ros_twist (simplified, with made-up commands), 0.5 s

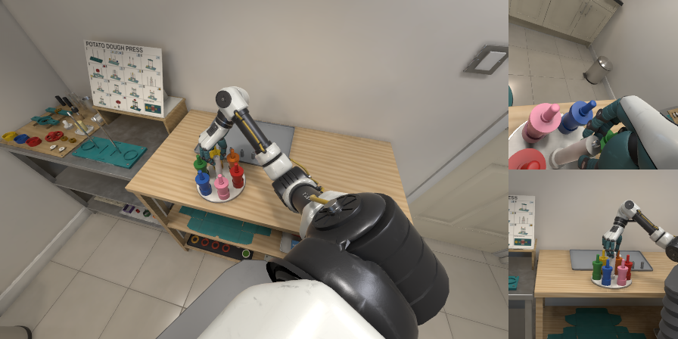R 482 -286 139, 0 1 -100, 21 98 1, 20, tips 15 25 124, 24 60 126, 7 60 126, -10 40 66, -22 39 60. Base. Head -44 50. Camera 53 -58 648, 45 -45 -77, -70 -72 1

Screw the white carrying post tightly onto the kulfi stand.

twist: {linear: {x: 0.000, y: 0.000, z: 0.000}, angular: {x: 0.00, y: 0.01, z: -1.30}}
gripper: {position: 0.004}
thumb: {thumb_x: 0.001, thumb_y: 0.013, thumb_z: -0.003}
index: {index_x: -0.002, index_y: -0.008, index_z: -0.003}
middle: {middle_x: -0.002, middle_y: -0.008, middle_z: -0.001}
ring: {ring_x: 0.000, ring_y: 0.000, ring_z: -0.011}
little: {little_x: 0.001, little_y: 0.002, little_z: -0.009}
cmd_vel: {linear: {x: 0.000, y: 0.000}, angular: {z: 0.000}}
head: {pan: 0.00, tilt: 0.00}
